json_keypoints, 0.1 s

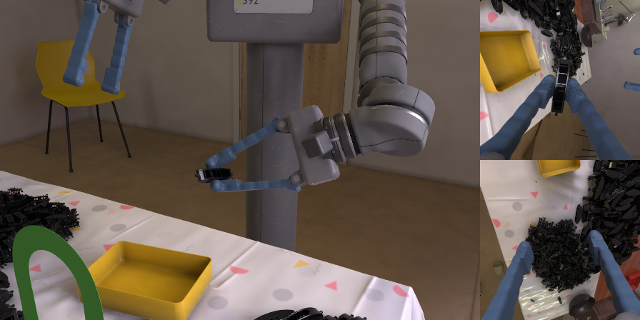R 511 -251 295, 28 -24 -93, 93 -17 32, 80. L 608 -28 185, -2 -93 -36, -46 -31 83, 14. Camera 1203 93 436, -92 -14 -35, -15 99 0
{"right": {"points": [477.5, -222.1, 406.8, 463.9, -242.3, 279.0, 557.4, -259.6, 311.2]}, "left": {"points": [610.3, 83.6, 227.6, 600.1, -33.7, 198.8, 616.0, -23.0, 170.2]}}

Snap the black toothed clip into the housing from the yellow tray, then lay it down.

{"right": {"points": [459.6, -312.7, 405.8, 449.4, -324.1, 276.6, 542.6, -341.2, 309.8]}, "left": {"points": [614.9, 21.2, 233.0, 615.3, -74.7, 160.1, 626.5, -63.4, 148.0]}}
